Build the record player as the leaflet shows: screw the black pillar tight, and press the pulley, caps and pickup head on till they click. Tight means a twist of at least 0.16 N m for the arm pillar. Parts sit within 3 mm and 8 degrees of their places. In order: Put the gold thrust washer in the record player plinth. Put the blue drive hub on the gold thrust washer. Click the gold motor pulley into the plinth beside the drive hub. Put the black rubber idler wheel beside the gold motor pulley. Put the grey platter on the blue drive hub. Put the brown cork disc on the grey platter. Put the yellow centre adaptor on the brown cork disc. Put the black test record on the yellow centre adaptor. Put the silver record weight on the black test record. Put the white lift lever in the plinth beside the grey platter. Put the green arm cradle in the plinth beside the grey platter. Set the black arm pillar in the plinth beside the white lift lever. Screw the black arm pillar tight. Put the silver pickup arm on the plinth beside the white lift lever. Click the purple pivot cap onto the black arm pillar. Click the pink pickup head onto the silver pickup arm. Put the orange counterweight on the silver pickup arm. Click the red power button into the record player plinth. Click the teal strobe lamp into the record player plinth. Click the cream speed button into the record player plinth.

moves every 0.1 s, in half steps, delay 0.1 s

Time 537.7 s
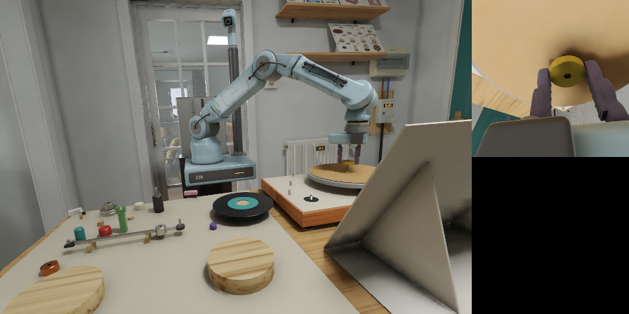C511 R592543418499600500410499544036e533459462

R500526500
R500518500
R500510500
hold
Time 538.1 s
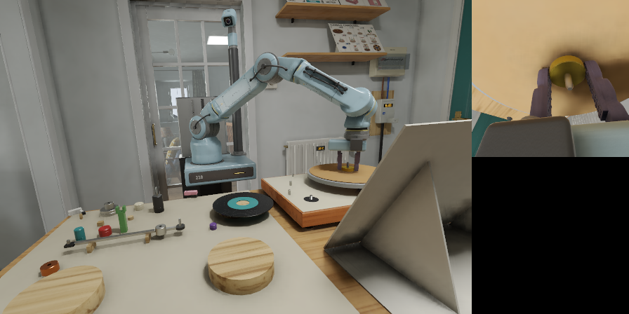C511 R592548418499600500410499544036e534461461

R500502500
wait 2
R500500500500500500510
R500500500500500500509
hold
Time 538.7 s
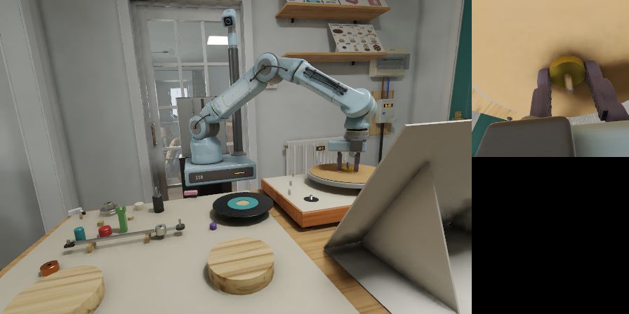C511 R592548418499600500410499544039e534461461

hold
hold
R502498499
R504498498
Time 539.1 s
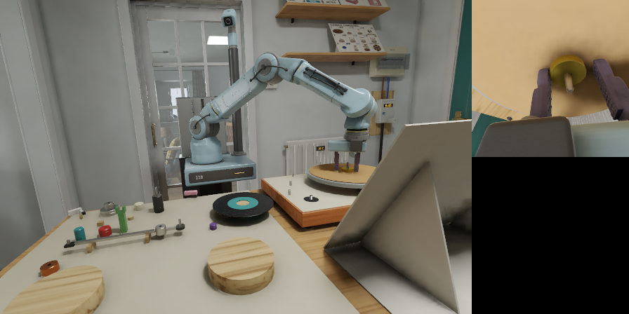C511 R592548418499600500410499544045e534461461

hold
hold
hold
R500482500
R500462500
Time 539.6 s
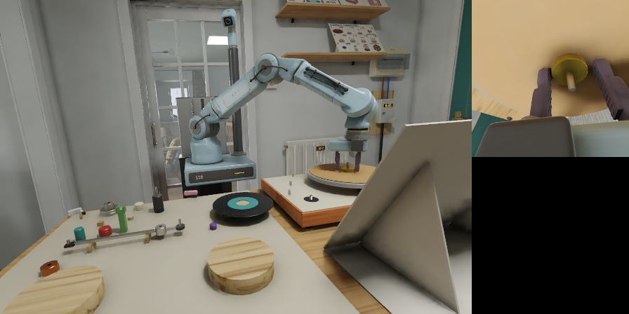C511 R593548418499600500410499544045e534461461

R500444500
R496440500501498502479
R478454494499492507500
R456480488497484514500
